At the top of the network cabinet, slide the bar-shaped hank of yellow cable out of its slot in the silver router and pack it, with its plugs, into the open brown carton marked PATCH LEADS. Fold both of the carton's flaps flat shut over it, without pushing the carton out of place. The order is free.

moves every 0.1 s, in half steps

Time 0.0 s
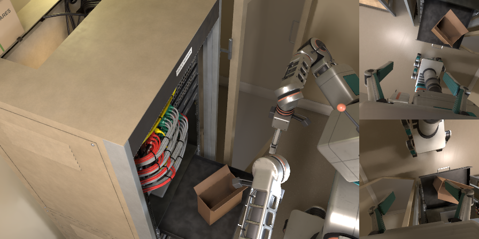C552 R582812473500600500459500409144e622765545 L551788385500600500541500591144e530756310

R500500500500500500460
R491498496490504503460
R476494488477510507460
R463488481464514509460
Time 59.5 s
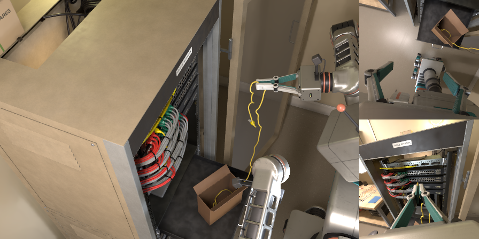C552 R552721461404520518516491598002e639730527 L551788385500600500541500591144e530756310

R400500428535492468500
R400500428534492469500
R402504427534490469500
R409512432534488469500
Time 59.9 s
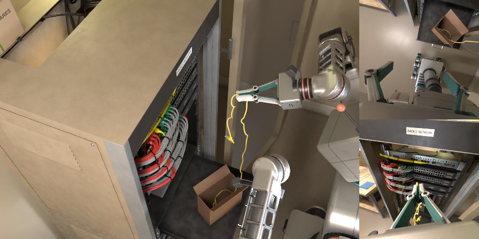C552 R538721451407533519510472596002e624726512 L551788385500600500541500591144e530756310

R418524441534486469500
R431542450534486469500
R443558460532484470500
R458578470532484470500
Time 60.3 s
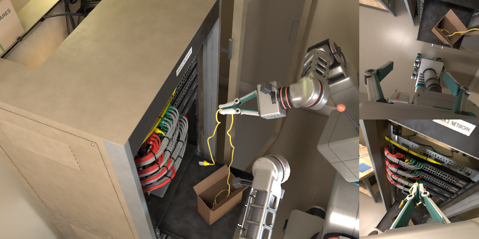C552 R523726441414547520495452588002e613728498 L551788385500600500541500591144e530756310

R469592480529482469500
R481606490528482467500
R488612495526482468500
R494614497523482470500
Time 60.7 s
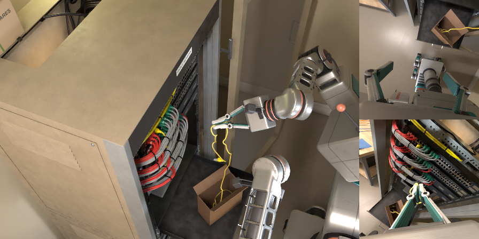C552 R519742439422559521477442578002e606733496 L551788385500600500541500591144e530756310

R499610498519484477500
R504602503511490483500
R507594505
R508588507
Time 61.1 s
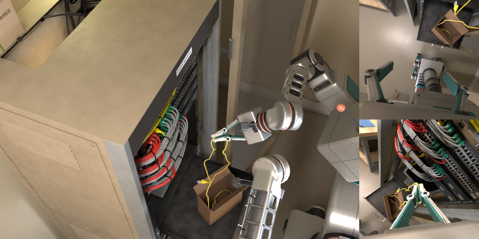C552 R519757439427565520466439571002e601739499 L551788385500600500541500591144e530756310

R510582506
R507558505
hold
R503510501
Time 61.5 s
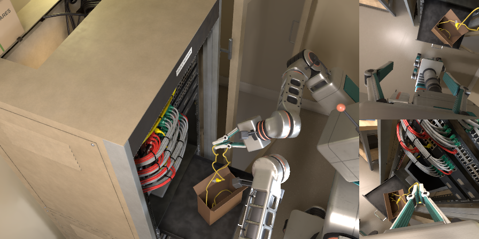C552 R520770440427565520465439571002e600742503 L551788385500600500541500591144e530756310

hold
hold
hold
hold
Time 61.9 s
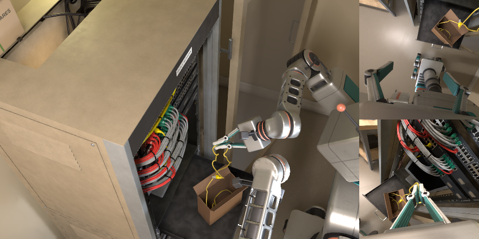C552 R520770440427566520465439571002e600742503 L551788385500600500541500591144e530756310

hold
hold
hold
hold
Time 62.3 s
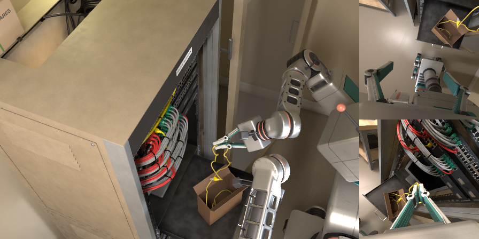C552 R520770440427566520465439571002e600742503 L551788385500600500541500591144e530756310

hold
hold
hold
hold
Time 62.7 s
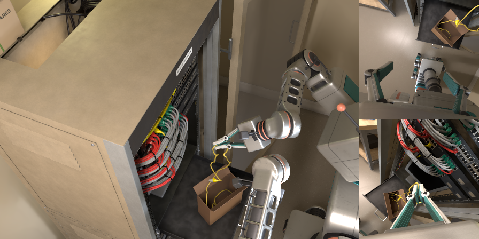C552 R520770440427566520465439571002e600742503 L551788385500600500541500591144e530756310

hold
hold
hold
hold
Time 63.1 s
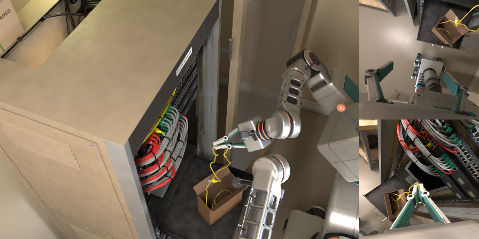C552 R520770440427566520465439571002e600742503 L551788385500600500541500591144e530756310

hold
hold
hold
hold
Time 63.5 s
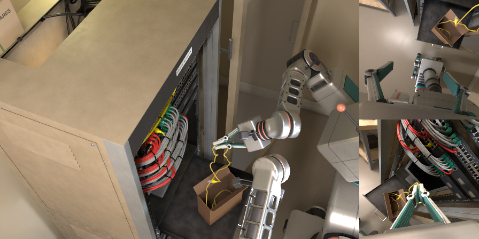C552 R520770440427566520465439571002e600742503 L551788385500600500541500591144e530756310

hold
hold
hold
R505530488
R512560476
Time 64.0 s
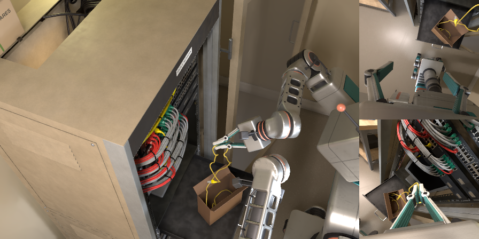C552 R520771440427566520465439571002e600742503 L551788385500600500541500591144e530756310

R517586467
R517596468502500499500
R515600477500500496500
R511606490497500490500
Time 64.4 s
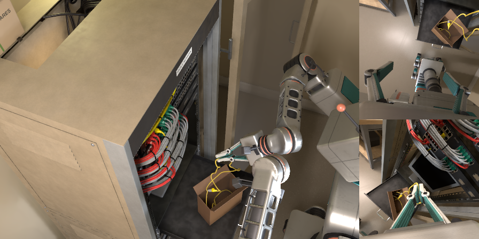C552 R523783435427565521465439571002e597745501 L551788385500600500541500591144e530756310

R506610499494500489500
R505612504494500488500
R506610511494498488500
R507608514495498487500
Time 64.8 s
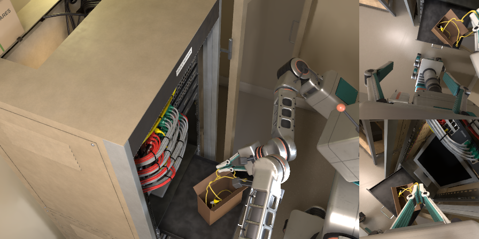C552 R524803435432571519461443572002e592753503 L551788385500600500541500591144e530756310

R510608520495500487500
R511608526495500487500
R514608527494500488500
R515602528494500488500
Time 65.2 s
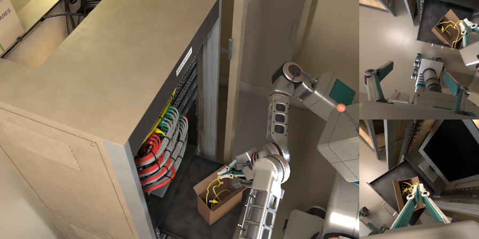C552 R525820438437576516457448574002e590762509 L551788385500600500541500591144e530756310

R511574521
hold
hold
hold
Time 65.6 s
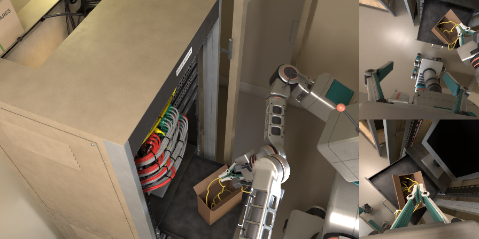C552 R527830441440578515455451575002e589768512 L551788385500600500541500591144e530756310

hold
hold
hold
hold
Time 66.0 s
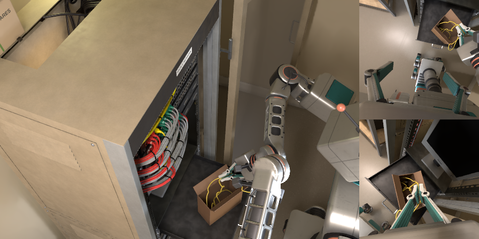C552 R527830441440578515455451575002e589768512 L551788385500600500541500591144e530756310

hold
hold
hold
hold
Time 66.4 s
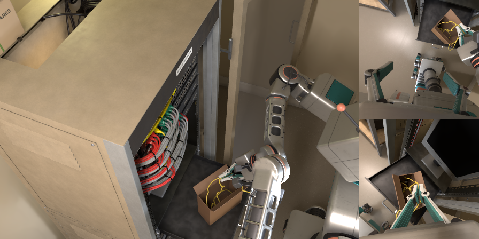C552 R527830441440578515455451575002e589768512 L551788385500600500541500591144e530756310

hold
hold
hold
hold
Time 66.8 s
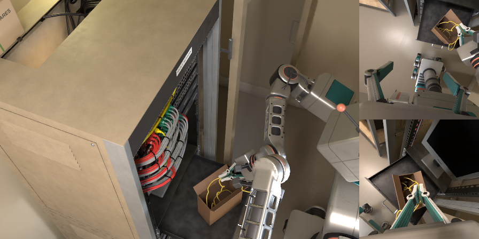C552 R527830441440578515455451575002e589768512 L551788385500600500541500591144e530756310

hold
hold
hold
R504536507496500488500
